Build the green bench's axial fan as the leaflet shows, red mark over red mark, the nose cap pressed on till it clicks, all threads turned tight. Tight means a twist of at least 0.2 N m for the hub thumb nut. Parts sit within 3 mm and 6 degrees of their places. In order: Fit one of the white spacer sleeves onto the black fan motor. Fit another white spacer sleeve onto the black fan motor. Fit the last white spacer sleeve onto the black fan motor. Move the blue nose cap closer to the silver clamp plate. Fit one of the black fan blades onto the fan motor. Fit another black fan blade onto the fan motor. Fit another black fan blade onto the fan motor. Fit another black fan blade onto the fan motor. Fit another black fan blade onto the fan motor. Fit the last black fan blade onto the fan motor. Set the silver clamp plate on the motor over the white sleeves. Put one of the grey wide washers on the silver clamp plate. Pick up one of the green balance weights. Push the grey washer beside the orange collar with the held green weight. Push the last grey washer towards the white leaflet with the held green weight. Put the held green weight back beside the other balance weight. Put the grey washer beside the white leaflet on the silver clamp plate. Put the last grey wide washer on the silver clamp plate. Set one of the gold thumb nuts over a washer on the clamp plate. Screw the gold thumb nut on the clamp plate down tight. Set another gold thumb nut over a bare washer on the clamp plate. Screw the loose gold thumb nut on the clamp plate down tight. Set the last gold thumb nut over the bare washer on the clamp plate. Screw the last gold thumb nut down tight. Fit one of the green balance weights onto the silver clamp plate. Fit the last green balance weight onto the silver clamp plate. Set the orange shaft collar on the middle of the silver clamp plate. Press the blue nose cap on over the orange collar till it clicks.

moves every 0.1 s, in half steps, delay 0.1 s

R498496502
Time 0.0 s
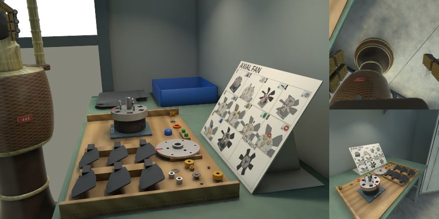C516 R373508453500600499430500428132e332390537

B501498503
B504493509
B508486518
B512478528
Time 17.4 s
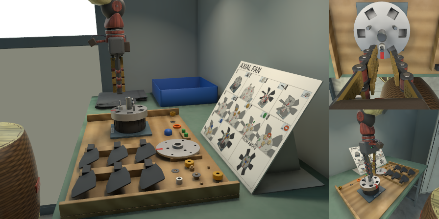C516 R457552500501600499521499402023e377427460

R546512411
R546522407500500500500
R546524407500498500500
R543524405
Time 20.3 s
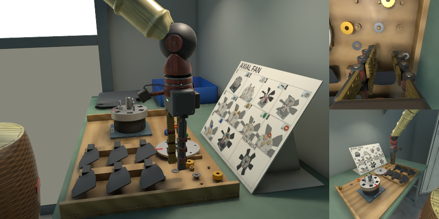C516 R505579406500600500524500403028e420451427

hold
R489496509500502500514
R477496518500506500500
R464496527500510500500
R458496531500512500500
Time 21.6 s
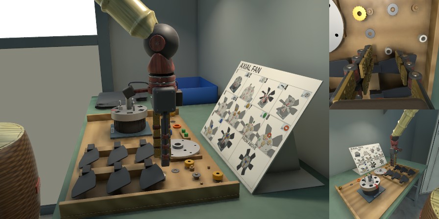C516 R496579413500600500514500401042e414446431

R494486494518452505540
R493486492521442507540
R491488493521440511540
R491488493521440513540
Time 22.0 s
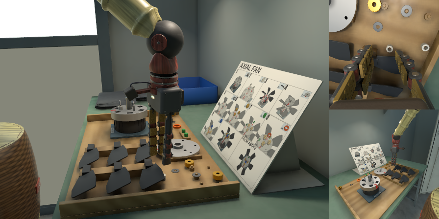C516 R495577412494599512546513412042e416447427

R491490493519440515540
R489492491517440517540
R489492491513440517540
R487494491511440519540
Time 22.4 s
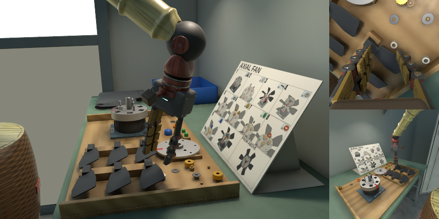C516 R493576410475595518577531444051e423453423

R487494489510440521538
R487498487508440522500
R489498487503446520500
R491498493501466514500
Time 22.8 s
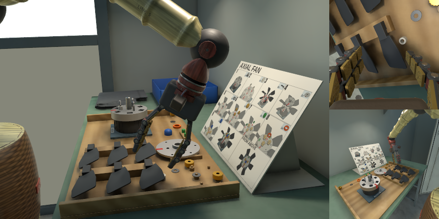C516 R491575407454589508587546485085e432462423

hold
hold
hold
hold
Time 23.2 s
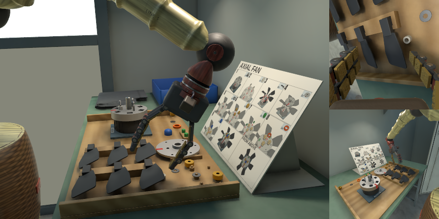C516 R490575406450586504586550493093e435465425

R490510503
R482524503
R478532502
R476532502
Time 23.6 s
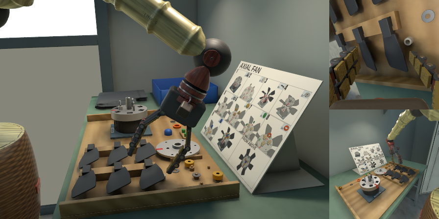C516 R488579406450587504586550493093e435465425

R478528502
R484520503
R490510505
R497502508
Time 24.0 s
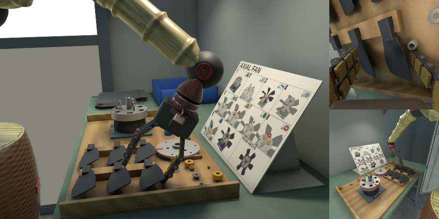C516 R485586407450586504586550493093e435466424

R499496510
R499496510
R497496514500508500500
R497496518500520500500
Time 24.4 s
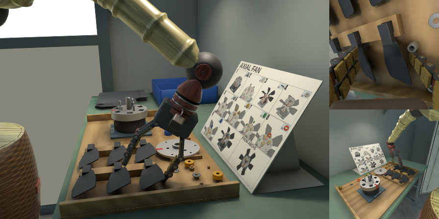C516 R485586408450587504586550493093e435466425

R497496518500526500500
R497496518500528500500
R497496520500530500500
R500496522500530498500
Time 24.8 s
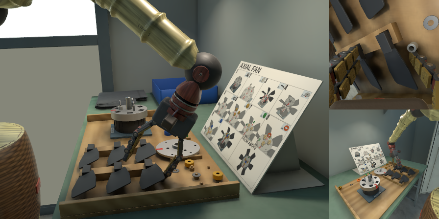C516 R485586412452586514583550476093e434465424

R500496522500532498500
R502496522500532500500
R503498520502532500500
R505498520502532500500
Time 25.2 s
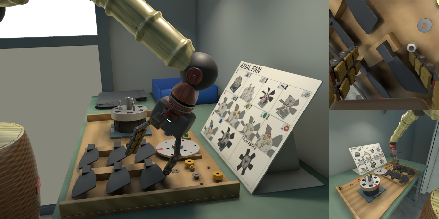C516 R486585417456587524575550457093e433464423

R505496520500530500500
R505496518500528500500
R505496518500526500500
R505496514500522498500
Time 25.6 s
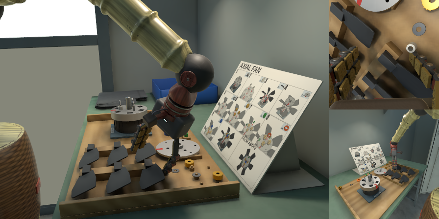C516 R487586421463586534563550441093e431463421

R501496508500512498500
R498494500
R503484492
R511472485500502500460
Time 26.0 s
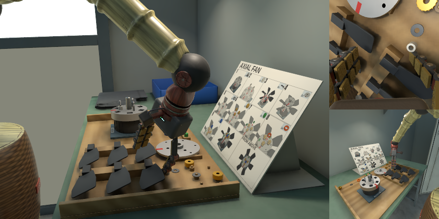C516 R488585422466587537559550436093e430462421

R515468483494508494460
R515470485487516491460
R511472491483522487500
R510478493481526485500
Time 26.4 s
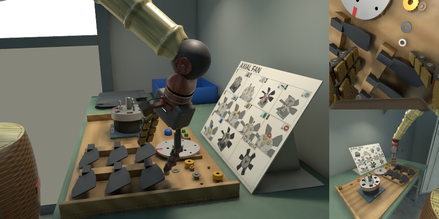C516 R492579418473590534555543429093e427459420

R508484497481526485460
R508486499479526487460
R510488501477526490460
R512490503477526490460
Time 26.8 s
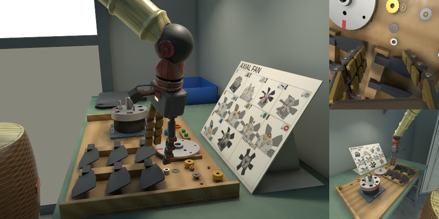C516 R494576417488597523543526413065e419451424

R510498503477526490468
R508506503477526492500
R508510503477526494500
R508512503478524496500
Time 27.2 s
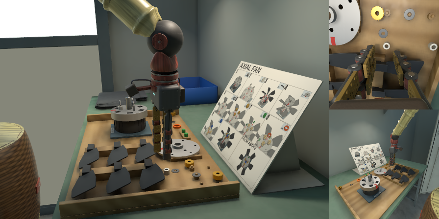C516 R497577418498600508525508404029e415446430

R504506502486514497500
hold
hold
hold
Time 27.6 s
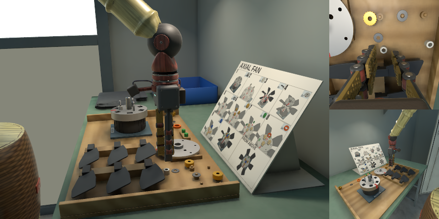C516 R498579418500600500517500401028e415446433

hold
R498498502
R496506502500506500497
R494518502500518500500
R494530502500520500500
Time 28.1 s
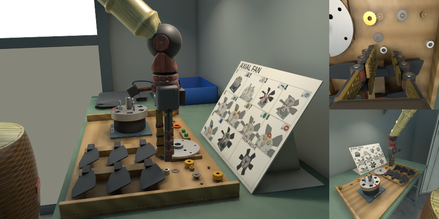C516 R498580418500600500513500401028e416447433

R496536502
R498534502
R498528502
R496518500
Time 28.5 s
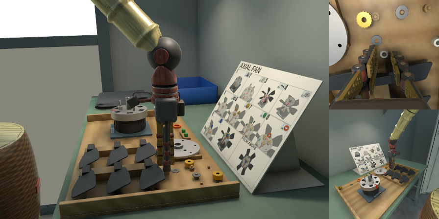C516 R498587418500600500506500400025e419450432

hold
hold
R498494502
R498496502500500500486
